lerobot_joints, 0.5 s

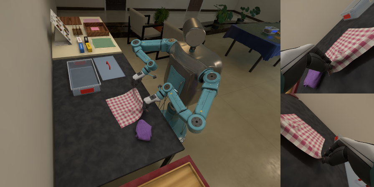R joints 85 40 -98 138 21 -96 99, 445 -121 72, 20 0 -98, 98 -1 20, 0, tips 15 41 124, 22 50 126, 3 44 124. L joints 69 41 -81 136 16 -96 84, 460 123 70, 20 0 -98, -98 0 -20, 0, tips 13 -40 125, 22 -50 126, 3 -46 125. Torso joints 240. Base. Camera 837 677 850, -36 -62 -69, -91 39 12
{"right_j1.pos": 85.4, "right_j2.pos": 40.0, "right_j3.pos": -98.4, "right_j4.pos": 138.4, "right_j5.pos": 20.9, "right_j6.pos": -95.8, "right_j7.pos": 99.1, "right_grip.pos": 0, "right_thumb_x.pos": 15.4, "right_thumb_y.pos": 41.2, "right_thumb_z.pos": 124.4, "right_index_x.pos": 21.9, "right_index_y.pos": 50.4, "right_index_z.pos": 125.6, "right_middle_x.pos": 3.2, "right_middle_y.pos": 43.8, "right_middle_z.pos": 123.8, "left_j1.pos": 68.8, "left_j2.pos": 41.0, "left_j3.pos": -80.7, "left_j4.pos": 136.0, "left_j5.pos": 15.6, "left_j6.pos": -96.1, "left_j7.pos": 84.4, "left_grip.pos": 0, "left_thumb_x.pos": 13.5, "left_thumb_y.pos": -40.0, "left_thumb_z.pos": 125.0, "left_index_x.pos": 21.9, "left_index_y.pos": -49.9, "left_index_z.pos": 125.5, "left_middle_x.pos": 2.6, "left_middle_y.pos": -45.6, "left_middle_z.pos": 124.9, "t1.pos": 240.2, "forward.pos": 0.0, "left.pos": 0.0, "turn_left.pos": 0.0}

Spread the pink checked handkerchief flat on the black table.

{"right_j1.pos": 79.4, "right_j2.pos": 38.7, "right_j3.pos": -105.1, "right_j4.pos": 139.4, "right_j5.pos": 10.8, "right_j6.pos": -97.8, "right_j7.pos": 103.5, "right_grip.pos": 0, "right_thumb_x.pos": 18.0, "right_thumb_y.pos": 67.5, "right_thumb_z.pos": 112.1, "right_index_x.pos": 19.1, "right_index_y.pos": 32.4, "right_index_z.pos": 117.2, "right_middle_x.pos": 5.1, "right_middle_y.pos": 38.4, "right_middle_z.pos": 120.4, "left_j1.pos": 63.0, "left_j2.pos": 41.4, "left_j3.pos": -86.1, "left_j4.pos": 137.1, "left_j5.pos": 6.4, "left_j6.pos": -95.7, "left_j7.pos": 87.7, "left_grip.pos": 0, "left_thumb_x.pos": 17.9, "left_thumb_y.pos": -68.4, "left_thumb_z.pos": 111.6, "left_index_x.pos": 18.7, "left_index_y.pos": -30.9, "left_index_z.pos": 116.5, "left_middle_x.pos": 4.9, "left_middle_y.pos": -38.2, "left_middle_z.pos": 120.4, "t1.pos": 240.5, "forward.pos": 0.0, "left.pos": 0.2, "turn_left.pos": 0.0}
